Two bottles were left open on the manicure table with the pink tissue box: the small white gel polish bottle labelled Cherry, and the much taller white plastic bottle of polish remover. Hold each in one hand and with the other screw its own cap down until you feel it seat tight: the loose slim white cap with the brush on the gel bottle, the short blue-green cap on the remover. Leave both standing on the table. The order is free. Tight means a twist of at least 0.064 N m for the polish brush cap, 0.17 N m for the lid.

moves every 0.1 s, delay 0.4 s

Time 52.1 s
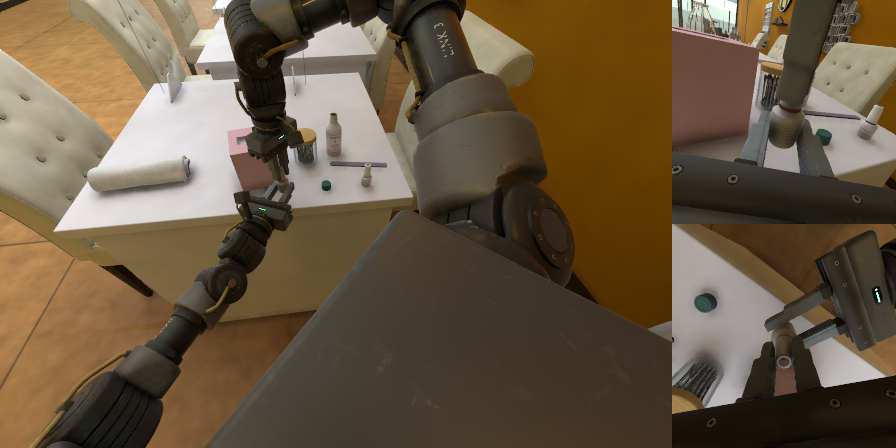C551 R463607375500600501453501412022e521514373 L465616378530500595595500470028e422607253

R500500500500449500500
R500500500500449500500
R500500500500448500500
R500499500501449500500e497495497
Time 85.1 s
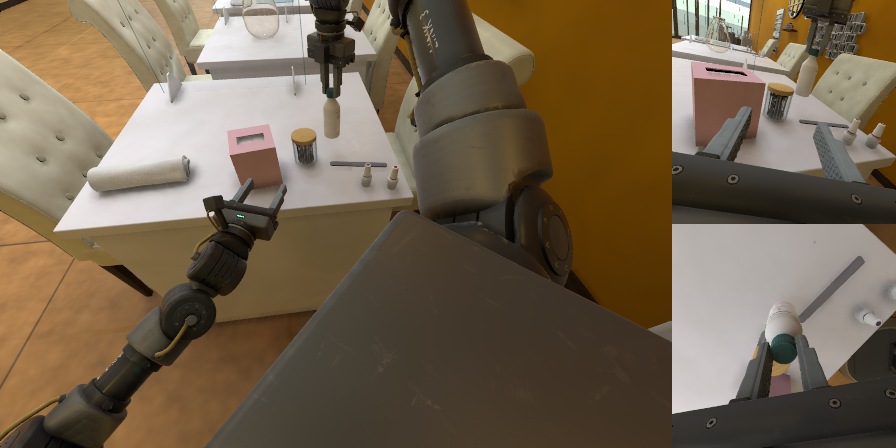C551 R494586431500600500580500441026e519505369 L459600361523500597597500477068e406609241

R500509499
hold
hold
hold
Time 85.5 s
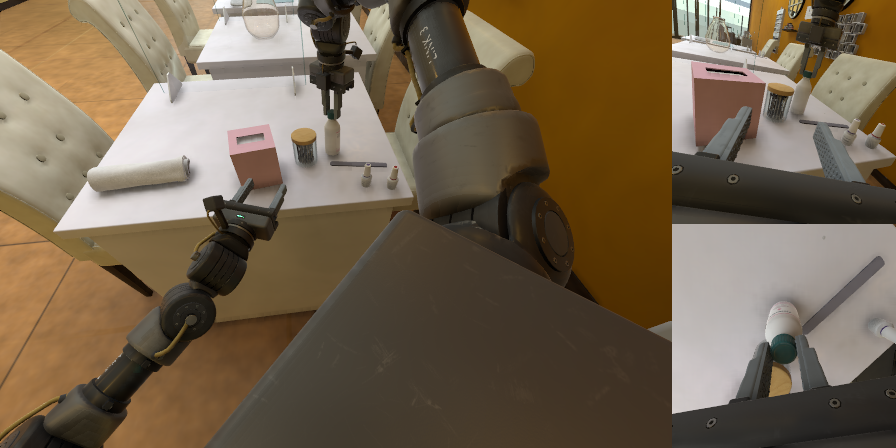C551 R494599431500600500581500442026e521513373 L459600361523500597597500477068e406609241

R500502500500500500520
hold
hold
hold
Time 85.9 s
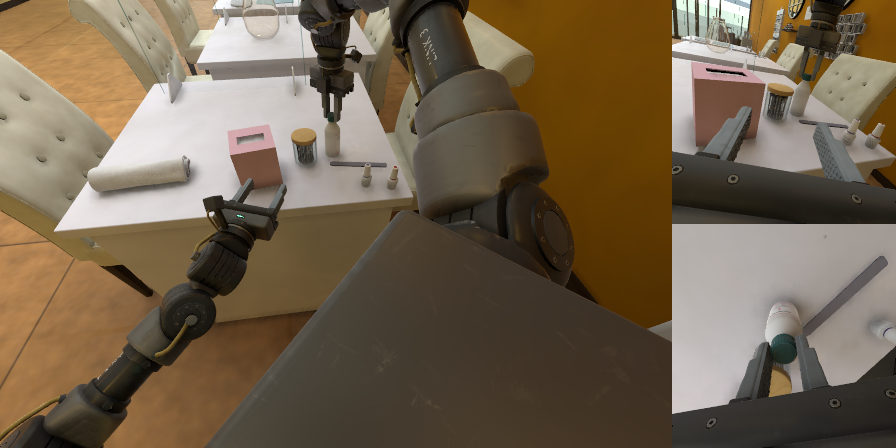C551 R494600431500600500581500441026e522514373 L459600361523500597597500477068e406609241

R500497499
R500487499
R500476500
R500466500
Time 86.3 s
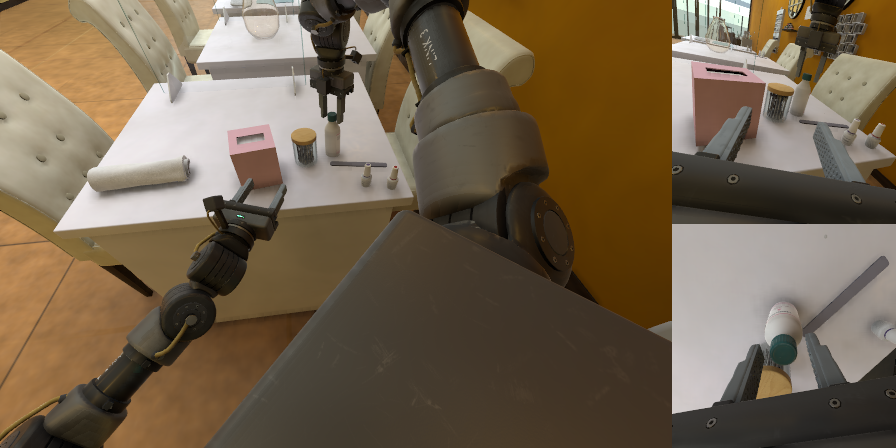C551 R494601431500600500581500442046e522514373 L459600361523500597597500477068e406609241

R500460500
R500463499
R499472499
R500485500
